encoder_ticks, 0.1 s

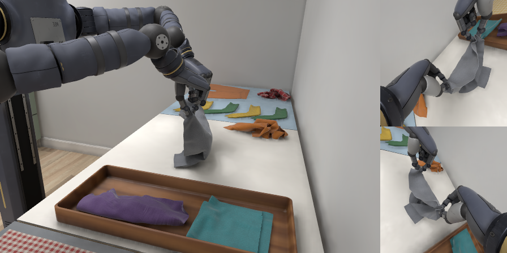R joints 71 35 -69 94 74 -59 10, 587 -50 181, -1 12 -99, 68 72 8, 0, tips 14 39 123, 16 54 124, 7 45 63, -10 43 56, -22 42 51. L joints 99 45 -107 112 56 -51 64, 563 116 172, 6 -6 -100, -94 33 -7, 0, tips 16 -39 124, 16 -53 124, 7 -45 62, -10 -43 56, -22 -42 51. Torso joints 653. Base. Camera 780 -745 401, -25 91 -34, 96 28 4
2861,2448,1262,3122,2888,1378,2165,0,14,39,123,16,54,124,7,45,63,-10,43,56,-22,42,51,3172,2556,828,3318,2684,1464,2771,0,16,-39,124,16,-53,124,7,-45,62,-10,-43,56,-22,-42,51,653,0,0,2048

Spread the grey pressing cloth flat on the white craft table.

2889,2424,1267,3125,2886,1354,2191,0,17,52,118,18,42,119,7,44,63,-11,42,56,-22,42,51,3225,2603,815,3315,2760,1489,2686,0,17,-54,118,19,-40,119,7,-44,63,-11,-42,56,-21,-42,51,651,0,0,2048
